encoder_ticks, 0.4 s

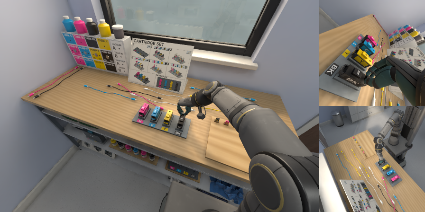R joints -32 7 -13 105 39 48 -79, 440 222 83, 11 -4 -99, 26 97 -1, 6, tips 13 30 105, 20 48 105, 6 49 106. Torso joints 379. Base. Camera 15 188 553, 65 25 -72, 36 -93 0
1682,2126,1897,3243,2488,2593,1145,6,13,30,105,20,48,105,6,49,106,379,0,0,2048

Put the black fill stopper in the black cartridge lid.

1681,2125,1899,3258,2490,2574,1134,0,14,43,101,19,41,103,5,42,104,379,0,0,2048
